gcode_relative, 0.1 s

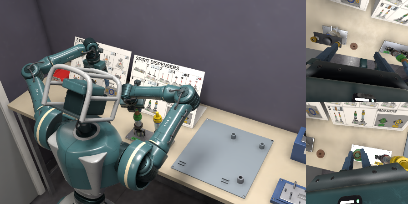R 426 71 1061, 46 18 -87, 37 -93 1, 22. L 467 333 1121, 0 0 -100, 0 -100 0, 110. Base. Camera -631 -781 2175, 64 45 -62, 53 -85 -7

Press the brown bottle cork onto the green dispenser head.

T1 G91 G1 X0.0 Y0.0 Z0.0 A0.0 B0.0 C0.0 S12.1
